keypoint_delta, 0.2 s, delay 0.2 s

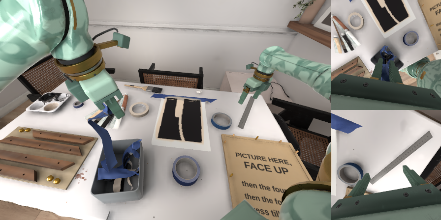R 420 428 527, -1 100 1, 91 1 42, 92. L -120 229 239, 13 98 16, 61 5 -79, 18. Base. Head -29 44. Camera 1271, 0 69 72, 100 0 0

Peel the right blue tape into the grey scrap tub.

R500500500 L506528504494501492512499502 B500500500
